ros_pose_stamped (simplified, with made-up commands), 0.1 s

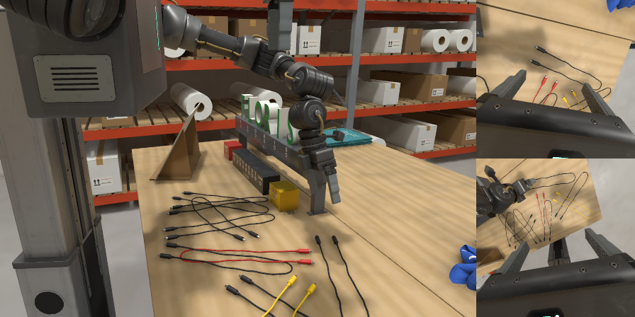R 379 -76 534, 0 0 -100, 0 -100 0, 110. L 531 55 166, 22 -18 -96, 16 -96 22, 110. Base. Camera 270 -728 530, 5 95 -32, 100 -5 -1
right_pose: {position: {x: 0.3795, y: -0.0762, z: 0.5340}, orientation: {x: 1.000, y: 0.000, z: 0.000, w: 0.001}}
right_gripper: {position: 0.1100}
left_pose: {position: {x: 0.5311, y: 0.0547, z: 0.1655}, orientation: {x: 0.985, y: 0.092, z: 0.104, w: 0.103}}
left_gripper: {position: 0.1100}
base: {forward: 0.0000, left: 0.0000, turn_left: 0.000}

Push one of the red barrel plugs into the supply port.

right_pose: {position: {x: 0.3796, y: -0.0764, z: 0.5340}, orientation: {x: 1.000, y: 0.000, z: 0.000, w: 0.000}}
left_pose: {position: {x: 0.4996, y: 0.0436, z: 0.1087}, orientation: {x: 0.997, y: 0.015, z: 0.066, w: 0.039}}
